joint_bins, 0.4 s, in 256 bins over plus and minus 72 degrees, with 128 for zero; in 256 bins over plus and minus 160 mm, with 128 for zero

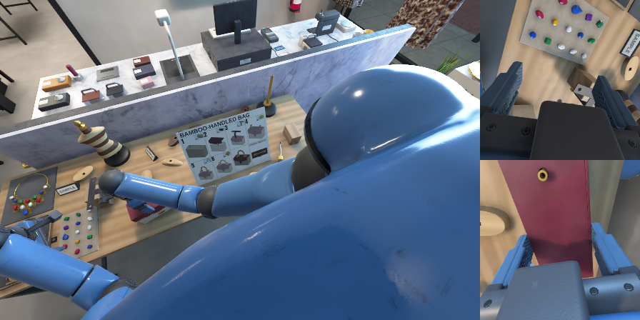R joints -41 32 68 0 -100 137, 491 138 976, 0 0 -100, -99 11 0, 78. L joints 24 16 109 0 -105 65, 528 417 1070, 31 14 -94, 95 -4 31, 94. Torso joints 805. Base. Head -39 61. Camera 81 -41 1713, 38 -30 -87, -63 -78 0

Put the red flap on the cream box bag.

128 128 128 128 128 128 245 128 128 128 128 128 128 255 128 128 128 128 128 128
